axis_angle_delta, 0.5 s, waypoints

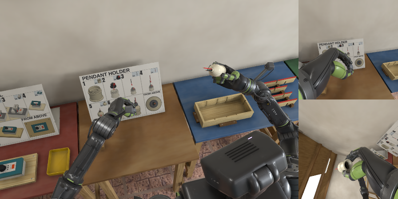R 400 -78 540, -31 73 61, 90 43 -6, 28, tips 15 24 124, 24 68 125, 6 66 125, -10 43 55, -22 42 51. L 470 235 319, 20 -57 -80, -98 -14 -15, 14, tips 15 -30 125, 24 -58 126, 6 -60 125, -10 -42 56, -22 -42 51. Base. Camera -99 252 1137, 59 -10 -80, -22 -97 -4

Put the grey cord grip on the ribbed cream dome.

right position: 0.0 0.0 0.0; gripper: 1.3; thumb: 0.2 1.9 -0.5; index: -0.2 -1.3 -0.4; middle: 0.0 -0.6 -0.2; ring: 0.0 0.0 0.0; little: 0.1 -0.1 0.1
left position: -3.7 -6.0 10.2; rotation: -0.92 -0.18 0.35 5.8; gripper: 0.0; thumb: 0.2 -1.7 -0.5; index: -0.2 0.8 -0.3; middle: 0.0 0.7 -0.3; ring: 0.0 0.1 0.1; little: 0.1 0.1 0.0
base: 0.0 0.0 0.0
